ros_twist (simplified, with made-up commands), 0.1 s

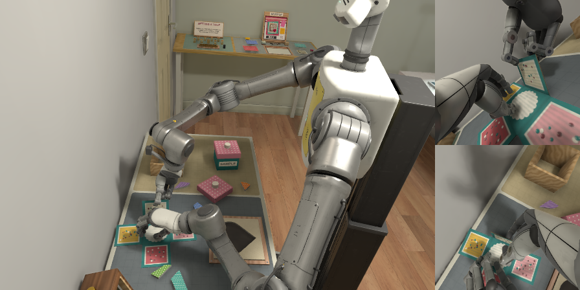R 559 193 72, 6 68 -73, 29 -71 -64, 7, tips 17 34 122, 19 67 124, 7 47 80, -11 44 72. L 546 266 27, 46 0 -89, -89 0 -46, 25, tips 15 -30 134, 25 -72 136, 6 -72 135, -11 -72 131. Camera 227 918 852, 16 -81 -56, -97 -24 7

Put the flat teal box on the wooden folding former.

right_twist: {linear: {x: 0.020, y: -0.054, z: -0.022}, angular: {x: 0.00, y: 0.00, z: 0.00}}
right_gripper: {position: 0.002}
right_thumb: {thumb_x: 0.003, thumb_y: 0.021, thumb_z: 0.000}
right_index: {index_x: -0.001, index_y: -0.019, index_z: 0.000}
right_middle: {middle_x: 0.000, middle_y: 0.000, middle_z: 0.000}
right_ring: {ring_x: 0.000, ring_y: 0.000, ring_z: 0.000}
left_twist: {linear: {x: 0.000, y: 0.001, z: 0.000}, angular: {x: 0.00, y: 0.00, z: 0.00}}
left_gripper: {position: 0.036}
left_thumb: {thumb_x: 0.000, thumb_y: 0.000, thumb_z: 0.000}
left_index: {index_x: 0.000, index_y: 0.000, index_z: 0.000}
left_middle: {middle_x: 0.000, middle_y: 0.000, middle_z: 0.000}
left_ring: {ring_x: 0.000, ring_y: 0.000, ring_z: 0.000}
